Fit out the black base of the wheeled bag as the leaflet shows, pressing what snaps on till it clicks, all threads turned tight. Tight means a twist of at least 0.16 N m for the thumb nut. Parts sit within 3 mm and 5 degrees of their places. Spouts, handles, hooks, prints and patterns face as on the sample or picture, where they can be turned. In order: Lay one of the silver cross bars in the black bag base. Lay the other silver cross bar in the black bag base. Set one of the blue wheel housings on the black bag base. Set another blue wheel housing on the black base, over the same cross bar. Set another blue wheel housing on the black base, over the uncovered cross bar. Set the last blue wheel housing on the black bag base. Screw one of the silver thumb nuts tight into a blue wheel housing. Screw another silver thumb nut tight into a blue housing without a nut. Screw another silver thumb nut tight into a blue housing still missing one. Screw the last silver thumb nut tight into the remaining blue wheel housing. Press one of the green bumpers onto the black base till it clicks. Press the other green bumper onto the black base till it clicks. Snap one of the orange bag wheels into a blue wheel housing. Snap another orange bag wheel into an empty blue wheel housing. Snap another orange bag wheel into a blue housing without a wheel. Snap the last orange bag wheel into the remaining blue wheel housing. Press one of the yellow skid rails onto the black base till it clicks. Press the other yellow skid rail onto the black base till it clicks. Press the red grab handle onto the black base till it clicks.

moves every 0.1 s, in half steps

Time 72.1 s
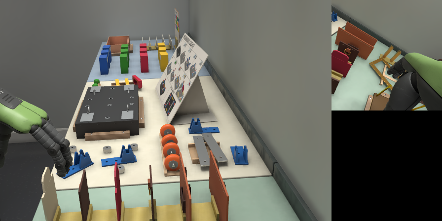C523 R445582381500600500600500493096t515488623i521606624m504606625r487607622e377475375

hold
E491498
E468493
E436486
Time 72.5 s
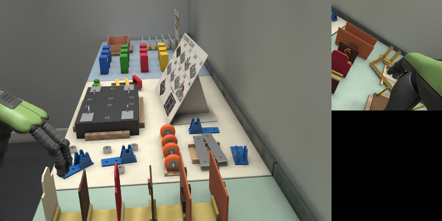C523 R445582381500600500600500493096t515488623i521606624m504606625r487607622e377475375

E402478
E375473
E360469
E358469
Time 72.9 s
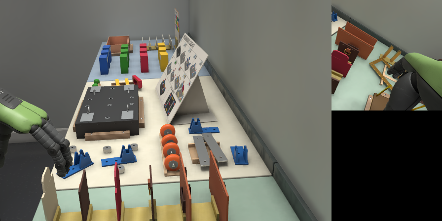C523 R445582381500600500600500493096t515488623i521606624m504606625r487607622e377475375

E370471
E395477
E430485
hold
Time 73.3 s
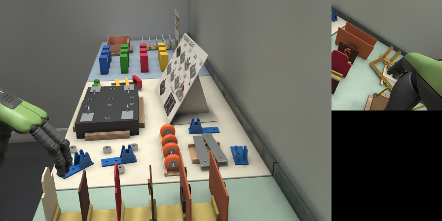C523 R445582381500600500600500492096t515488623i521606624m504606625r487607622e377475375

hold
hold
hold
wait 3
Rm500498500
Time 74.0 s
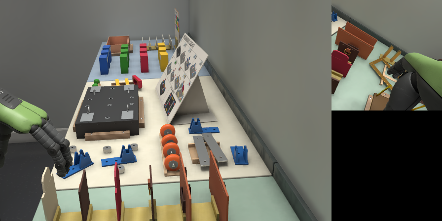C523 R445582381500600500600500493096t515488623i521606624m504606625r487607622e377475375

Ri498500500m500481499r500489501
Ri496500500m500456485r500458494
Ri495500500m502446462r502437467
Rm502461457r503452448
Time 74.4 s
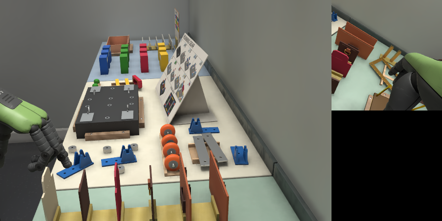C523 R445582381500600500600500492079t515488623i517606624m504559607r488560612e377475375

Ri498500500m502484471r502481459
Rr501497481
Rm500499494r500499493
Rt500501500i500499500m500500495r500500495
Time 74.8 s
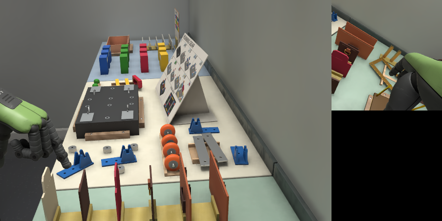C523 R445582381500600500600500492071t515488623i515605624m506543576r490539568e377475375

R501498502497502499500t500509501i500491501
R503496505494502497500t500514501i500488501
R503492510485506495500t500514499i500485495
R498490513478510494500t500512493i500486489
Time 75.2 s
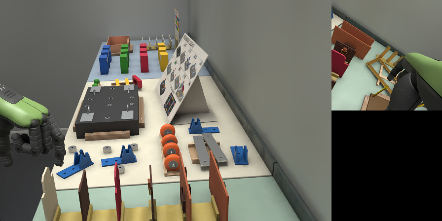C523 R446581382502600492599497489047t515504623i515587622m506543574r490540566e377475375

R477496509474516494500t500513485i500487484
R451504499468520497500t501510485i501490488
R428510491467522503500t501510490i501497494
R414510487466522508500t500504496i500497499
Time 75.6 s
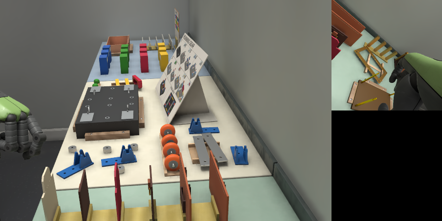C523 R437581381501596473597493478028t516517608i516576608m506543574r490540566e371480374

R406508490469524514500t500502498i500497500
R402502494470524515500t500502499i500498499
R403496496472522519500t500508498i501493498m500500498r500500498
R401490500473522521500t500501500i500497500m500501500r500500499e454532504
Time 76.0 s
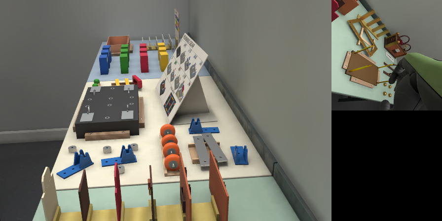C523 R413581379482586452592497461019t516523606i517570606m506543573r490540565e360488374

R400486503475520524500t501505499i501494499m500500498r500500498e450534506
R401482504477520525500t500497501i499503501m500500501r500500501
R403476508479520524500
R408472512480520525500
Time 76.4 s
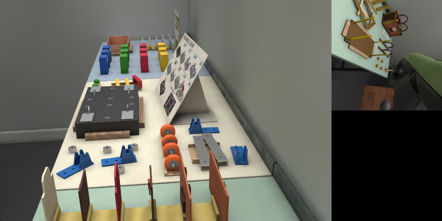C523 R392576380461572443586505448022t516521606i517572608m506544574r490540566e351494375

R411470515483518526500t500499500
R417468516485518525500
R433470511487514521500
R457480509492510514500
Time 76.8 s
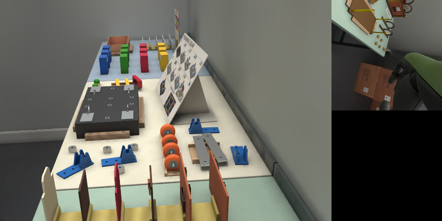C523 R375569383444559441578512438022t516521606i517573608m506544574r490540566e342499378

R477488504495506507500
hold
hold
R500500500
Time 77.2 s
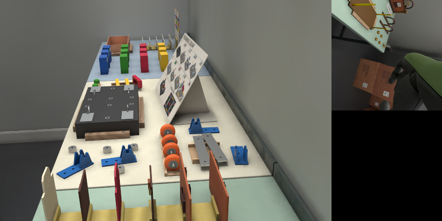C523 R373568383442557442576513437022t516521606i517573608m506544574r490540566e341500378

B500500503
B500500512
B500500526
R503500501 B500500539
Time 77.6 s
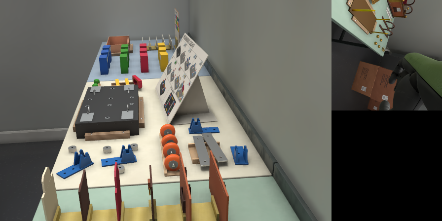C523 R379568384445557439579513441022t516521606i517573608m506544574r490540566e345500378

B500500550
R504500503 B500500559
B500500566
B500500572
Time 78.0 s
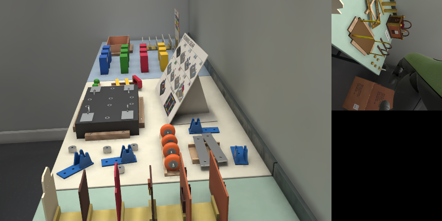C523 R400569392457557430589513456022t516521606i517573608m506544574r490540566e366500379

B500500576
R502498501 B500500578
B500500578
B500500576
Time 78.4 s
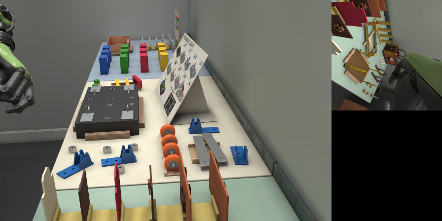C523 R424568408474557422597513477022t516521606i517573608m506544574r490540566e394500387

B500500570
R498500500 B500500563
B500500554
B500500544
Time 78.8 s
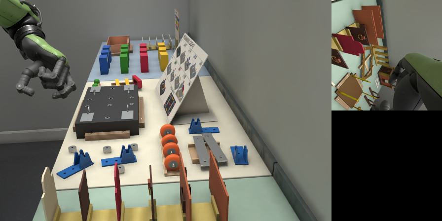C523 R440568423488557418599513495022t516521606i517573608m506544574r490540566e415500398

B500500533
R498500500 B500500521
B500500510
R496500497 B504500509
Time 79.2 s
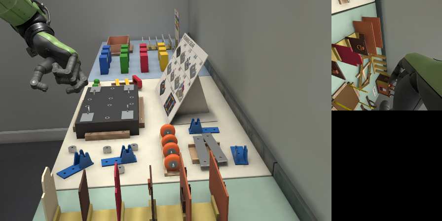C523 R444568428493557418599513501022t516521606i517573608m506544574r490540566e422500403

B511500518
R504500503 B519501533
B526501547
B532502558
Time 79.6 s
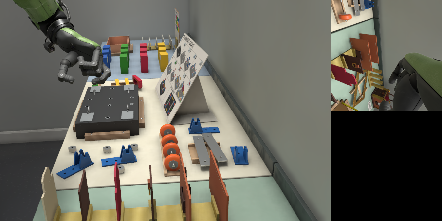C523 R459568444502557418598513512022t516521606i517573608m506544574r490540566e437500415

R503500505499500502500 B536502566
B539503572
B541503574
B542503575
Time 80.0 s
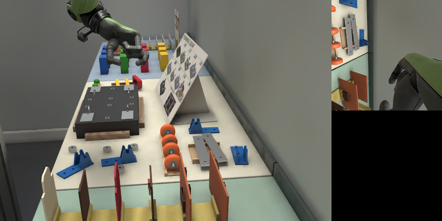C523 R479569476517557420594514530022t516521606i517573608m506544574r490540566e465500446

B540503571
B537502567
B533502558
R495498496 B527502549
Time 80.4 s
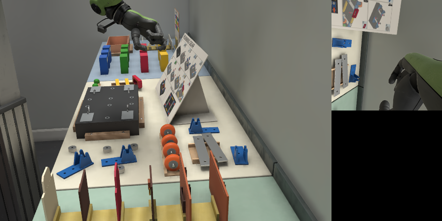C523 R494569514533557424587514548022t516521606i517573608m506544574r490540566e486501481

B520501537
B513501522
R498500493 B506501509
hold
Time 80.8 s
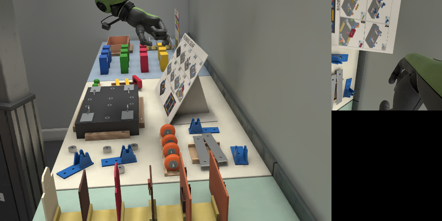C523 R497569529539557427583514555022t516521606i517573608m506544574r490540566e492501496

hold
hold
hold
hold
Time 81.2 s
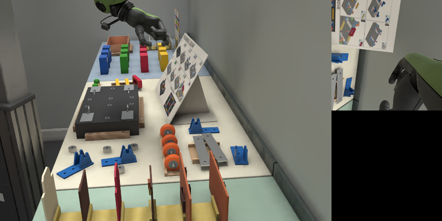C523 R497569528539557427583514555022t516521606i517573608m506544574r490540566e492500496

R506514503504502501500 B500500500
R514532502509502503500
R527558503517504505500
R540578504524506509500
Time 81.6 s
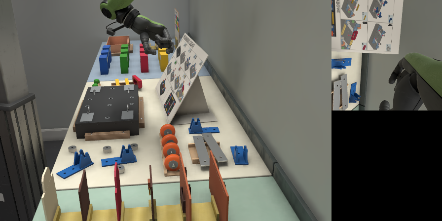C523 R500575529536562431583512554022t516521606i517573608m506544574r490540566e491501495

R548590504530508512500
R552594497532510513500
R556592487534512513500
R557588479537514516500
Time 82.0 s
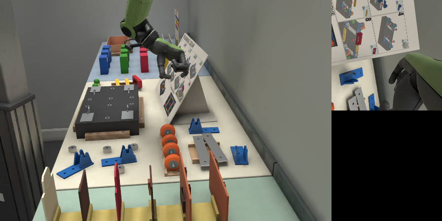C523 R512598528523581446587507549022t516521606i517573608m506544574r490540566e490502493

R558580472536514517500
R560572465535516519500
R558560458535516519500
R555548453533518520500
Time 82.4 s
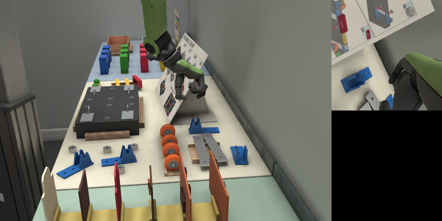C523 R524613520506594467592508539022t516521606i517573608m506544574r490540566e489501491

R550534446533520520500
R546524442532520521500
R542512438531520523500
R534502431531522523500
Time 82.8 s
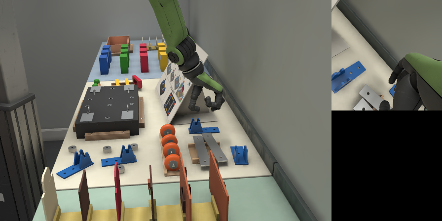C523 R533618507487599490595515528022t516521606i517573608m506544574r490540566e488501490

R530492427529522522500
R521488430526522516500
R511500453517516505500
R501518482507508493500
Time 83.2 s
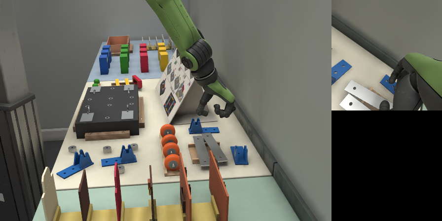C523 R537617496479597508597519517022t516521606i517573608m506544574r490540566e484504486

R499520499
hold
hold
hold
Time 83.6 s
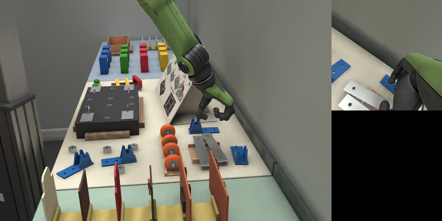C523 R536619496482598508597517517022t516521606i517573608m506544574r490540566e481508485

R513504495501500496500
R525508491502500489500
R531520485504500484500
R530530482504500481500
